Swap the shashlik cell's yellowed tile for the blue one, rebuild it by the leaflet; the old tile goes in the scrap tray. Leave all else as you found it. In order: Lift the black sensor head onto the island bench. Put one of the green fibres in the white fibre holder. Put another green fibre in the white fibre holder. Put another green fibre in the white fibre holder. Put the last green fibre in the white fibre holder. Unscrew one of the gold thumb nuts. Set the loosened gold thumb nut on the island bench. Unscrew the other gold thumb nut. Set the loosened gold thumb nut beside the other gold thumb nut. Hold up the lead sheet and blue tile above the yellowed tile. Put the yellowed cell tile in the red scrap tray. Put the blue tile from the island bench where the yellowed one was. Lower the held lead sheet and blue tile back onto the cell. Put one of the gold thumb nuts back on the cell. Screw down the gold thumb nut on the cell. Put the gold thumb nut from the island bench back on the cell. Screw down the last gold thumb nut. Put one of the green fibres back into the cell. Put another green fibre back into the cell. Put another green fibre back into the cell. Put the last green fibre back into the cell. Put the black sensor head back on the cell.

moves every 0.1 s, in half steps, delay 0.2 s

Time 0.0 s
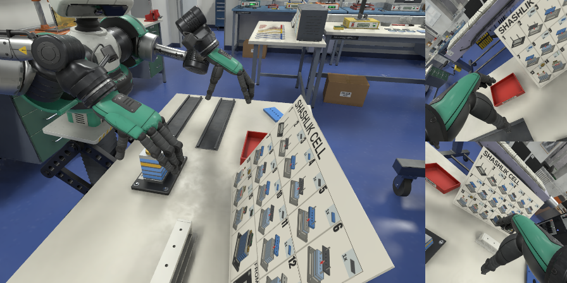C534 R467574346501600500598499482096t515488623i521606624m504606625r487607622l472604602e358522350 L509576420500600500402500518096t515512623i521394624m504394625r487393622l472396602e485570499

hold
B498498498
B494492492
B487484484
B481477477
B476472472
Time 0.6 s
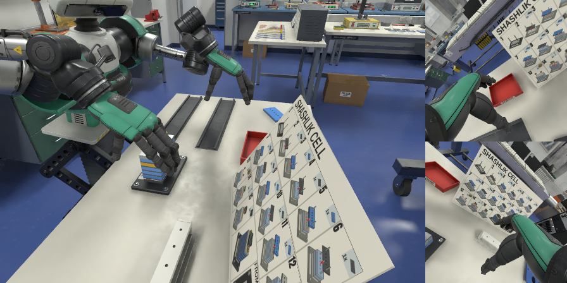C534 R463574343500600499598500479096t515488623i521606624m504606625r487607622l472604602e353522348 L506577415500600500402500520096t515512623i521394624m504394625r487393622l472396602e483570494

B474469468
B472467466
B473468466
B475471469
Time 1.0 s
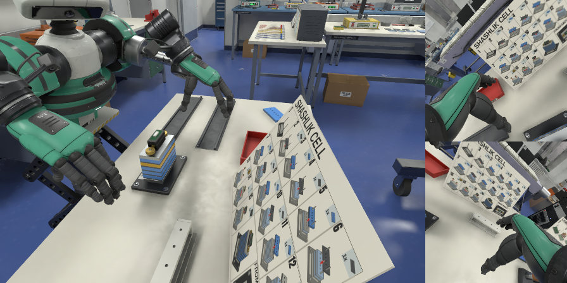C534 R438574326501600500596499471096t515488623i521606624m504606625r487607622l472604602e330522342 L487576394500600500404500529096t515512623i521394624m504394625r487393622l472396602e473570475

B479475474
B484481481
B491489489
hold
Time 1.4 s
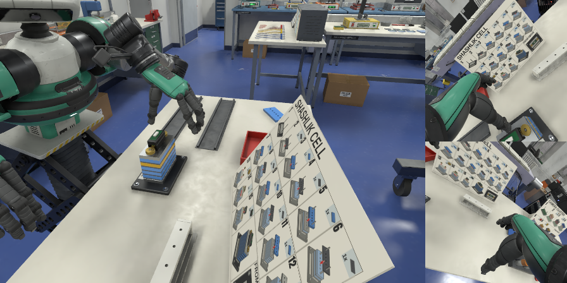C534 R415574313501600500593499463096t515488623i521606624m504606625r487607622l472604602e311522338 L470576377501600501407500537096t515512623i521394624m504394625r487393622l472396602e463570461

hold
hold
hold
hold
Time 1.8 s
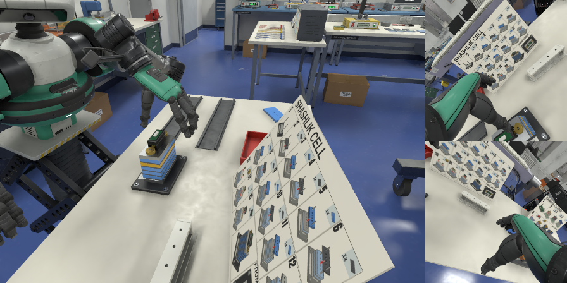C534 R416574314501600499593499463096t515488623i521606624m504606625r487607622l472604602e309522338 L471577378500600500407500537096t515512623i521394624m504394625r487393622l472396602e462570460

hold
hold
hold
hold
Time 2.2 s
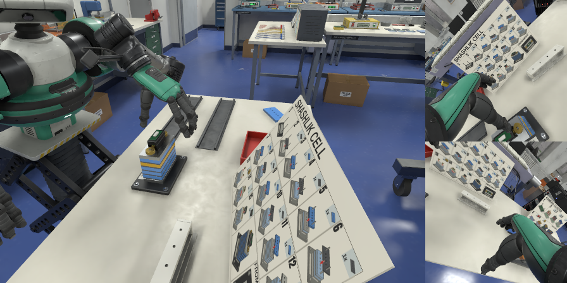C534 R415574313501600499593499463096t515488623i521606624m504606625r487607622l472604602e309522338 L470576377500600500407500537096t515512623i521394624m504394625r487393622l472396602e462570459

Ri498500500m500488501r500494501l500499500
Ri496500500m500457488r500467498l502482507
Ri495500500m502442464r502438474l505451500
Rm502456455r502445453l507438474
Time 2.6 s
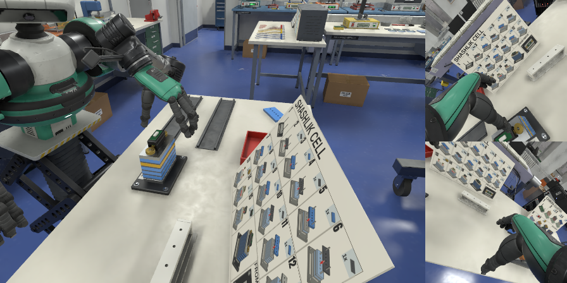C534 R415574313501600499593499463094t515488623i519606624m504589625r487596623l472600604e309522338 L470576377500600500407500537096t515512623i521394624m504394625r487393622l472396602e462570460

Ri498500500m502480466r503470452l505457455
Rr501493472l503484459
Rm500498493r500499491l500499480
Rm500500495r500500498
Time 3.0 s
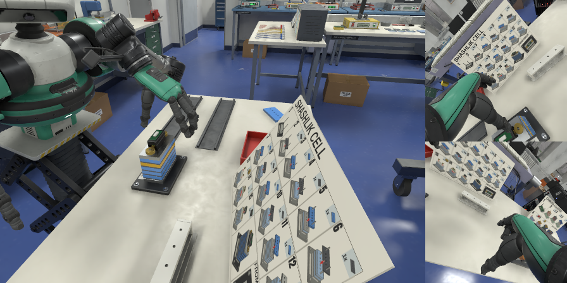C534 R415574314501600499593499463071t515488623i516605624m506544579r490540572l478538567e309522338 L470576377500600500407500537096t515512623i521394624m504394625r487393622l472396602e462570460

Rr500500498l501500498
Rl501501499 Li501500500r500507501l500501501
Rr500500498 Li502500500m501500500r500533498l502518507
Rr500500498 Lm502500500r502561474l505549500
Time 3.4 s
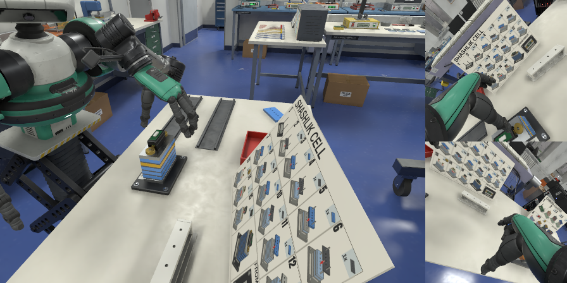C534 R415574313501600499593499463072t515488623i515605624m506544575r490540569l479539560e309522338 L470576377500600500407500537096t515512623i521394624m504394625r487395622l472396602e462570460

Li502500500r502555453l507562474
Lr504530452l505543454
Rr500501499 Lr502507473
Lr500501492l501500480
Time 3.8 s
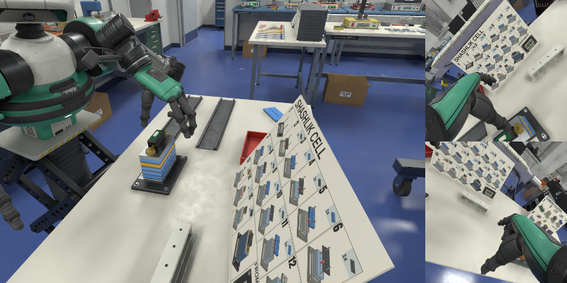C534 R415574313501600499593499463072t515488623i515605624m506544574r490540567l479539560e309522338 L470576377500600500407500537096t515512623i524395624m506394625r490459579l478461581e462570460

Lr500500494
Ll501500496
R501502502502500499500 Lr500500498l500500498
R506506506506502499500e498522485 Lr500500499
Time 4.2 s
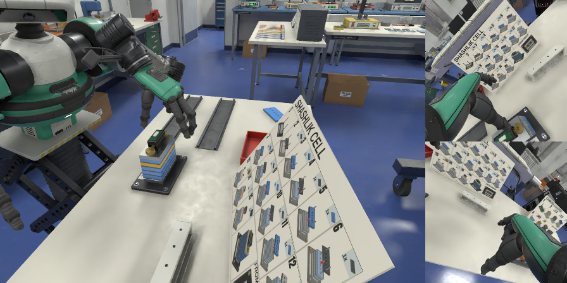C534 R415574313501600499593499463072t515488623i515605624m506544574r490540566l479539560e309522338 L470576377500600500407500537096t515512623i524395624m506394625r490460567l479461560e462570460

R510510513511502495500e500540474
R518514517516502495500e502554466
R526518526516500495500e513564459
R536518536518498496500e523574450
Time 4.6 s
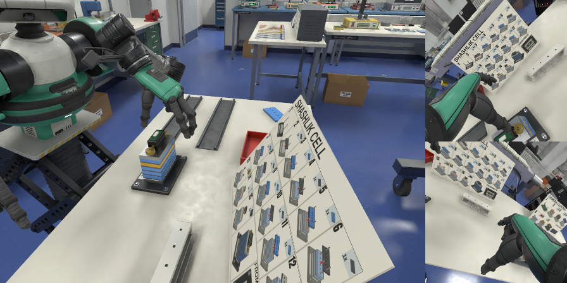C534 R417576316503600507592499462072t515488623i515606624m506544574r490540566l479539560e309529333 L470576377500600500407500537096t515512623i524395624m506394625r490460566l479461559e462570460

R545516547518496496500e540576447
R554512558516494499500e554574443
R561508568513492502500e571566444
R565498575508488502500e587556447
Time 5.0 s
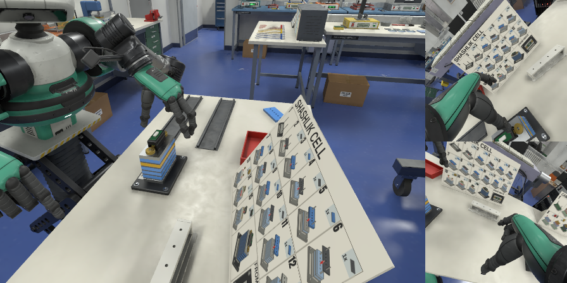C534 R426580326505598520593502464072t515488623i515606624m506544574r490540566l479539560e316544323 L470577377500600500407500537096t515512623i524395624m506394625r490460566l479461559e462570460

R565492580501488502500e599540455
R564484581492488502500e608524462
R555480579488490503500e607506472
R548476574483492503500e600488483 Le500498500
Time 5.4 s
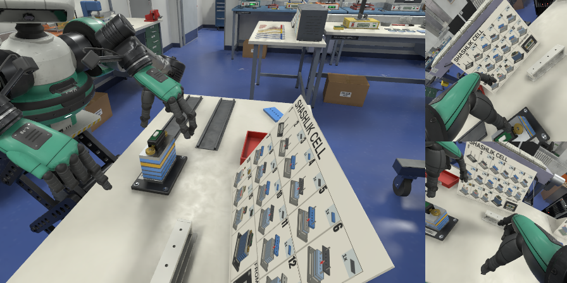C534 R440579342501598522596505472072t515488623i515606624m506544574r490540566l479539560e337553313 L470577377500600500407500537096t515512623i524395624m506394625r490460566l479461559e462570460

R538476566480494503500e594474492
R532476556479496501500e578468497
R526478543482498497500e560470503
R517482532485498498500e548474506 L498498501
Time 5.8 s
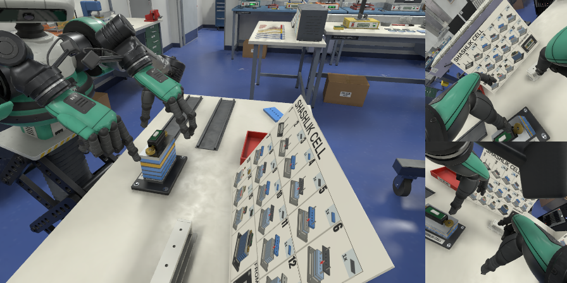C534 R448574355499600509597503476072t515488623i515606624m506544574r490540566l479539560e356549311 L470577377500600500407500537096t515512623i524395624m506394625r490460566l479461559e462570460

R509486523487498498500e534480505
R505492511
hold
hold
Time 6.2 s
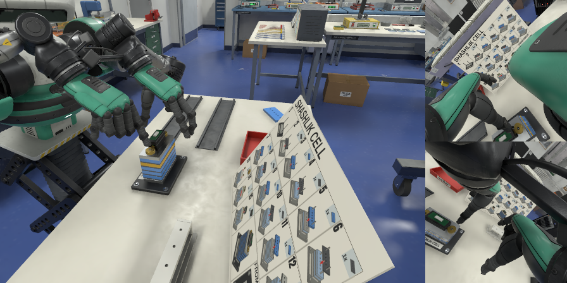C534 R451571360500600500597500477072t515488623i515606624m506544574r490540566l479539560e363544312 L470576377500600500407500537096t515512623i524395624m506394625r490460566l479461559e462570460

hold
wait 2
R499498503
hold
hold
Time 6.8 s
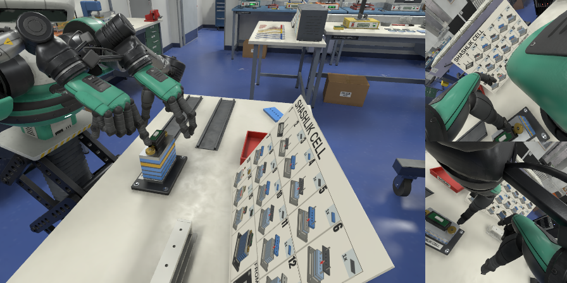C534 R451571360500600500597500477072t515488623i515606624m506544574r490540566l479539560e363545312 L470576377500600500407500537096t515512623i524395624m506394625r490460566l479461559e462570460

hold
R504504521t500504501i500497501 L505500523500502500500t500496501i500507501m500504500e510498524
R510510548t500509502i500491502 L509502549t500491501i500508501m500509500e522492555
R521516576500502500500t500511501i500489501 L516502579500504500500t500489501i500507501m500512500e531480592
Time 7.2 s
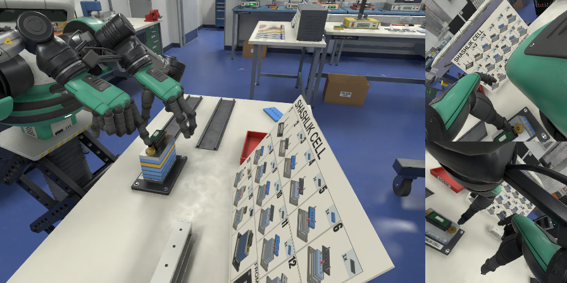C534 R451572361500600500597500477071t515489623i515605624m506544574r490540566l479539560e365544312 L470576379500600501407500537096t515511623i524397625m506395625r490460566l479461559e463570461

R525520595t500513500i500488500 L519504599500506500500t500494500i500505500m500505500e530470618
R526522604t500510500i500489500 L520502610498506501500t500495500i500505500m500505500e523462636
R524522600499500498500t500511500i500488500 L520506612501506502500t500487501i499506501m500506500r500500499l500500499e509462637
R522524585t500512500i500488500 L520504612501506502500t500498500i500501500m500502500r500499500l501500500e494478635
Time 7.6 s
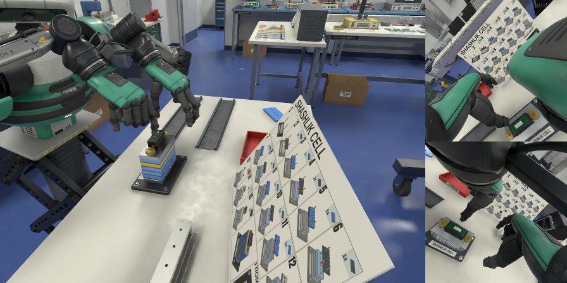C534 R456576380500600500597500476048t515504624i516590625m506544574r490540566l479539560e381541317 L474578397501600500409501541081t515501624i524406626m506405625r490460566l479461559e468565484

R517528569t500514499i500488499m500500499r500500499l500500499 L521504611501508502500e480498627
R510534548t500499500i500499500m501500500 L520504610501508502500m500499500l500500501e468508623
R506538529t500501500i499500500 L520504610501506502500e457504621
R503530512t501511499i501488499m500500499 L520504610501506502500
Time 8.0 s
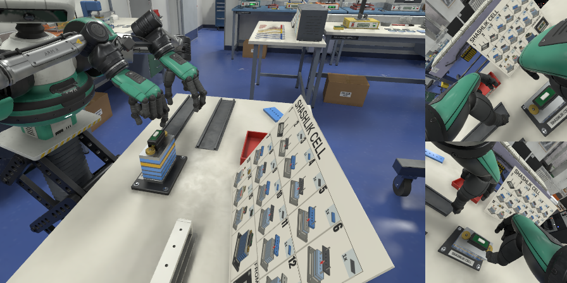C534 R460582395500600500597500476029t515516624i516577625m506544574r490540566l479539559e395540325 L478579420500600500411500545076t515498624i524407626m506407625r490459566l479461559e465563511

R499522503t502531493i503469492m500500497r500500497l500500498 L520504610500506500500
Rt500501500i500501500m499500500r500500501l500500501 L520504610500506500500r500501500
R500504500t499489501i499514502r500500501 L520504610500506500500
R500500500m500500502l500500501 L519504608500506500500
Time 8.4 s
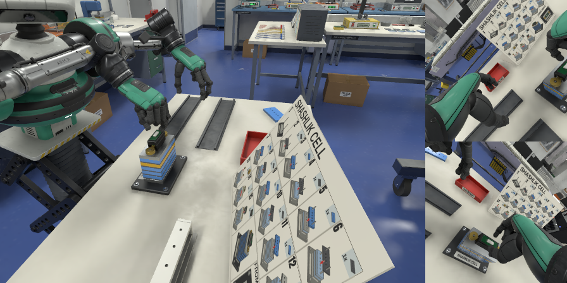C534 R460587396500600500597500476002t516533621i517558622m506544572r490540564l478539558e397542325 L483580443500600500413500549077t515499624i524407626m506407625r490459566l479461560e450561536

L518504602500506500500
L518504590500506500500
L516502579
L514502564500502500500
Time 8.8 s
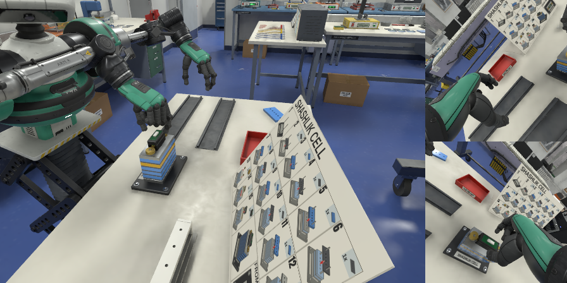C534 R460587396501600500597499476029t515516624i515578625m506544574r490540566l478539559e397543325 L487581464500600500416500553077t515499624i524407626m506407625r490460566l479461560e429553552

L511502552500502500500
L509502537
L506500525
L502500511
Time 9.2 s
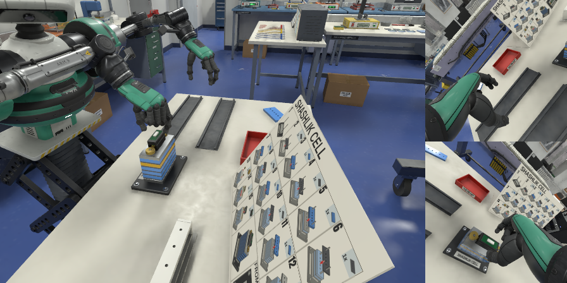C534 R460587396501600500597499476030t515516624i515578625m506544574r490540566l478539559e397543325 L489582476500600500416500555077t515499624i524407626m506407625r490460566l479461560e418547557

hold
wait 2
L500498500500502500500
R500508500t500505500i500495500
R500524500
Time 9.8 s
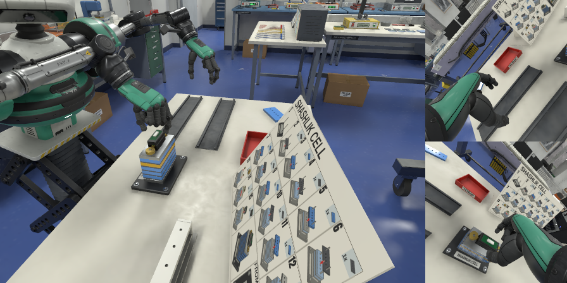C534 R460587396501600500597499476030t515516624i515578625m506544574r490540566l478539559e397543325 L489582477500600500417500555077t515499624i524407626m506407625r490460566l479461560e417546557

R499534498t500505500i500495500 L500500500
R499530498t500504500i500495500
R502518499t500503500i500495500
Rt500503500i500495500
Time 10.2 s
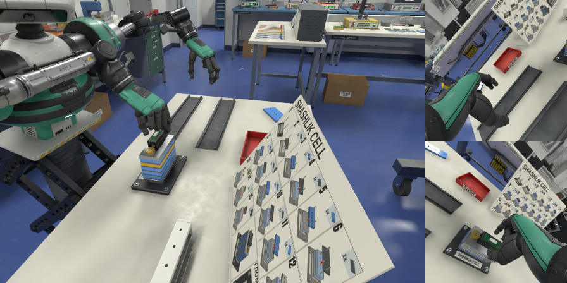C534 R460592396500600500597499476022t515521624i515573625m506544574r490540566l478539559e397545325 L489582477500600500417500556077t515499624i524407626m506407625r490460566l479461560e417546557

Rt500503500i500495500
Rt500503500i500495500
Rt500504500i500495500
Rt500504500i500495500
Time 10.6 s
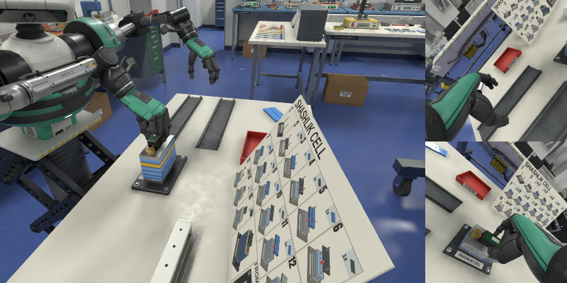C534 R461593396501600500597499476016t515524624i516567626m506544574r490540566l478539559e397546325 L489582477500600500417500556077t515499624i524407626m506407625r490460566l479461560e417546557

Rt500504500i500500499
Rt500506499i501492498
Rt501518495i503480493m500500497r500500497l501500498
Rt503529489i505469487
Rt503532487i506467485m500500497r500500497l501501497
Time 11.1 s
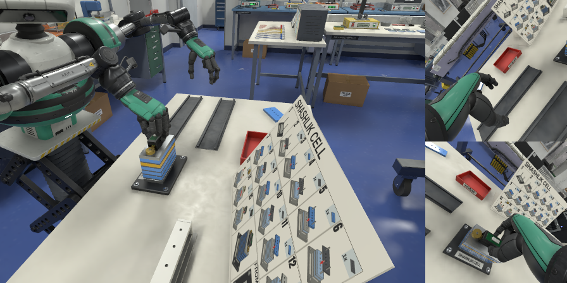C534 R461593396501600500597499476011t515527624i516564625m506544574r490540565l478539559e397546325 L489582477500600500417500556077t515499624i524407626m506407625r490460566l479461560e417546557

Rt503533487m500500497r500500497
Rm500500497l501500498
R497496499m500500497r500500497l500500498
R497490499m500500497l500500498e497492499
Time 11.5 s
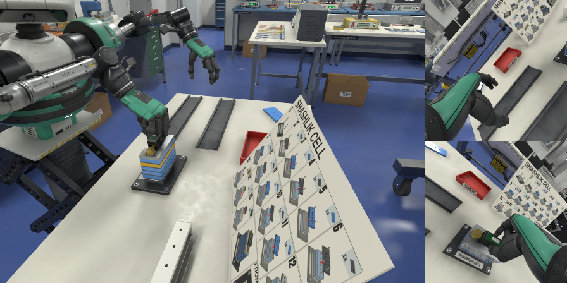C534 R461593396501600500597499476010t515528624i515563625m507544569r490540562l479540556e397546325 L489582477500600500417500556077t515499624i524407626m506407625r490460566l479461560e417546557

R499484498t504532487i507467484m500500497r500501497l500500498e498488501
R500476500e498486501
R496474493m500500497r500501498l500501498e490486495
R491466482e478488488
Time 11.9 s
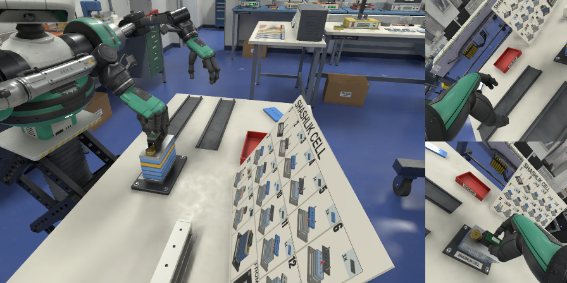C534 R460591396500600500597500476010t515529624i515563625m507544566r490541558l479540553e397544325 L489582477500600500417500556077t515499624i524407626m506407625r490460566l479461560e417547557

R480474460e457498472
R468484433m500501498r500501499l500501499e428504460
R458492413
R456494405
